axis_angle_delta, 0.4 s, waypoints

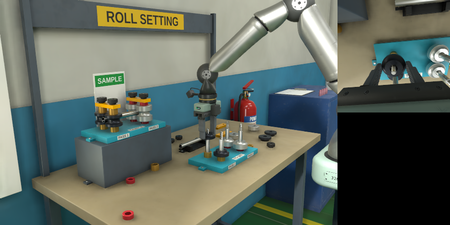R 237 -439 962, 0 0 -100, -100 0 0, 57. Base. Camera 1135 193 1272, -72 -66 -20, -67 74 -3

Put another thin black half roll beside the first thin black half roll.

position: 0.0 0.0 -4.5; rotation: -0.32 0.95 -0.01 0.1; gripper: 4.7
base: 0.0 0.0 0.0
